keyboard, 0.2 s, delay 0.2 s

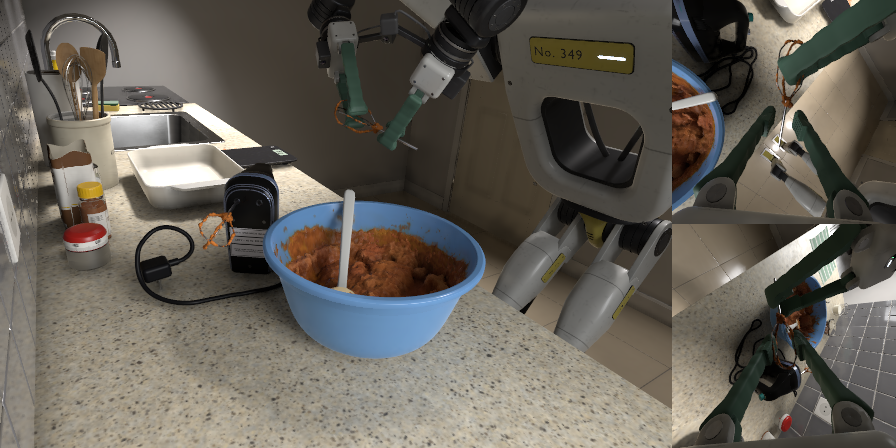R 40 142 771, 21 67 -71, 4 -73 -68, 24. L 105 164 743, -33 82 47, 41 -33 85, 28. Camera 381, 2 41 91, 100 -5 0

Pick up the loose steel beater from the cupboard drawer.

R> x6 L> x28
